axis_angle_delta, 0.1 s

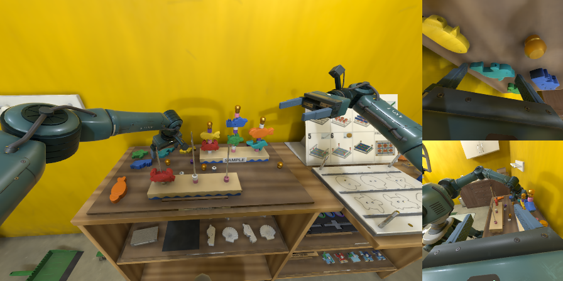R 510 -271 272, -14 98 -15, 99 14 0, 91. L 669 182 29, 37 34 -87, -68 73 -1, 105. Base. Camera 119 -5 410, 86 -4 -52, -5 -100 0

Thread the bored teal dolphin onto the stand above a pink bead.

right position: 0.0 0.0 0.0
left position: 0.0 0.0 0.0; gripper: 10.2
